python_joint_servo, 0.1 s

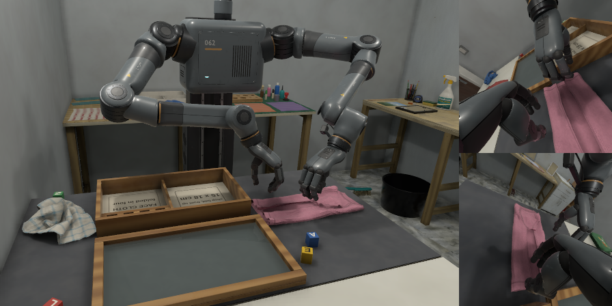R joints 43 43 -76 121 35 -59 33, 413 34 84, -6 -10 -99, 53 84 -12, 31, tips 17 23 123, 26 70 124, 6 70 125, -15 70 121. L joints 67 69 -90 110 100 -28 -32, 520 141 97, 0 -1 -100, -29 96 -1, 32, tips 17 -23 123, 26 -71 125, 6 -71 125, -15 -71 121. Torso joints 728. Base. Camera 1278 -391 541, -88 31 -36, 32 95 4
right.servo_j([0.748, 0.755, -1.329, 2.116, 0.604, -1.025, 0.574])
right.gripper.move(0.031)
right.move_thumb(0.017, 0.023, 0.123)
right.move_index(0.026, 0.070, 0.124)
right.move_middle(0.006, 0.070, 0.125)
right.move_ring(-0.015, 0.070, 0.121)
left.servo_j([1.164, 1.211, -1.573, 1.922, 1.753, -0.493, -0.556])
left.gripper.move(0.032)
left.move_thumb(0.017, -0.023, 0.123)
left.move_index(0.026, -0.071, 0.125)
left.move_middle(0.006, -0.071, 0.125)
left.move_ring(-0.015, -0.071, 0.121)
torso.move(0.728)
base.move(0.000, 0.000, 0.000)

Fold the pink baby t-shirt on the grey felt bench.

right.servo_j([0.800, 0.760, -1.349, 2.108, 0.710, -1.006, 0.445])
right.move_middle(0.006, 0.071, 0.124)
left.servo_j([1.150, 1.151, -1.520, 1.880, 1.843, -0.582, -0.726])
left.move_thumb(0.017, -0.022, 0.124)
left.move_ring(-0.015, -0.070, 0.121)
